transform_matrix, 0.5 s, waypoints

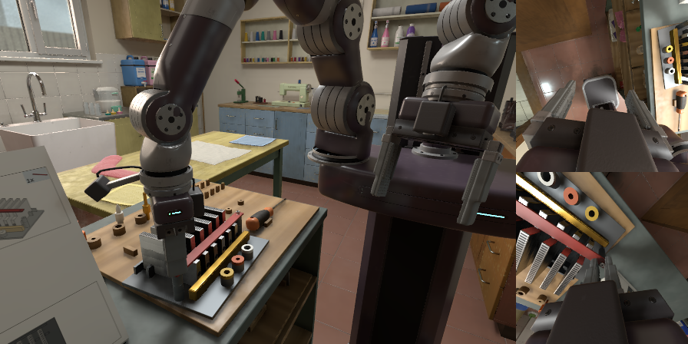R 405 -351 88, 0 0 -100, 62 78 0, 14. L 289 -39 214, 27 -11 -96, -40 -92 0, 94. Base. Camera 678 -71 365, -84 -43 -33, -46 89 1
right matrix: -0.782 0.623 0.003 0.405 0.623 0.782 -0.001 -0.351 -0.003 0.001 -1.000 0.088; gripper: 0.014
left matrix: 0.877 -0.397 0.271 0.289 -0.381 -0.918 -0.113 -0.039 0.294 -0.004 -0.956 0.214; gripper: 0.094
base: 0.000 0.000 0.000

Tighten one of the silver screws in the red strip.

right matrix: -0.779 0.627 0.003 0.405 0.627 0.779 0.000 -0.351 -0.003 0.002 -1.000 0.088; gripper: 0.000
left matrix: 0.877 -0.397 0.272 0.289 -0.381 -0.918 -0.113 -0.039 0.294 -0.005 -0.956 0.214
